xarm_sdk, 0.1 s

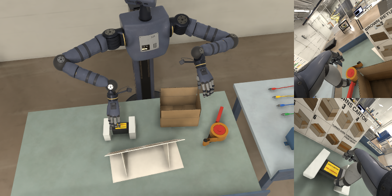R 451 -302 922, 0 0 -100, 98 -22 0, 80, tips 15 -1 124, 21 94 125, 4 95 125, -13 94 122, -27 96 107. L 518 199 1082, 26 0 -96, -96 0 -26, 65, tips 15 -7 124, 21 -87 126, 4 -87 125, -12 -88 122, -27 -89 109. Base. Camera 1384 -324 2273, -60 14 -79, 27 96 -4
right.set_servo_cartesian([451.5, -302.1, 921.6, 180.0, -0.3, 77.4])
right.set_gripper_position(710)
right.move_thumb(14.9, -0.8, 124.0)
right.move_index(21.0, 94.2, 125.4)
right.move_middle(4.4, 94.6, 125.2)
right.move_ring(-13.0, 94.4, 121.6)
right.move_little(-27.4, 95.9, 106.6)
left.set_servo_cartesian([518.0, 198.9, 1082.0, -164.8, 0.0, -90.0])
left.set_gripper_position(574)
left.move_thumb(15.0, -6.8, 124.0)
left.move_index(21.0, -86.7, 125.9)
left.move_middle(3.9, -86.7, 125.3)
left.move_ring(-12.2, -87.6, 121.6)
left.move_little(-27.5, -88.9, 108.8)
base.move(0.0, 0.0, 0.0)

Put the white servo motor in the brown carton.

right.set_servo_cartesian([452.3, -302.3, 912.4, 180.0, -0.3, 77.4])
right.move_thumb(15.4, -1.4, 123.9)
right.move_middle(4.4, 94.8, 125.2)
right.move_ring(-13.0, 94.5, 121.6)
right.move_little(-27.3, 96.1, 106.6)
left.set_servo_cartesian([518.0, 198.5, 1081.7, -164.8, 0.0, -90.0])
left.set_gripper_position(571)
left.move_thumb(14.8, -6.8, 124.0)
left.move_index(20.9, -86.5, 125.9)
left.move_middle(3.9, -86.9, 125.4)
left.move_ring(-12.3, -87.9, 121.5)
left.move_little(-27.5, -89.5, 108.8)
